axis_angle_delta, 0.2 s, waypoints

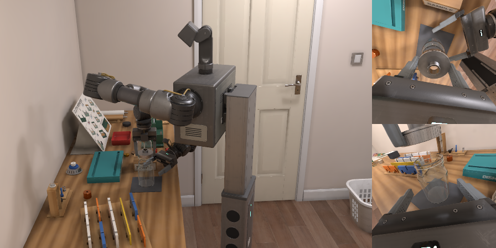R 314 16 70, 41 88 -24, 91 -42 0, 110. L 330 53 174, 0 0 -100, -91 -41 0, 73. Base. Camera -464 1656 1016, 32 -87 -37, -94 -34 -1

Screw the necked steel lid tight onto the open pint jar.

right position: 1.4 2.7 -0.8; rotation: -0.64 0.73 0.23 0.1
left position: 0.4 -0.1 -2.1; rotation: -0.41 -0.48 0.78 0.1; gripper: 7.0
base: 0.0 0.0 0.0
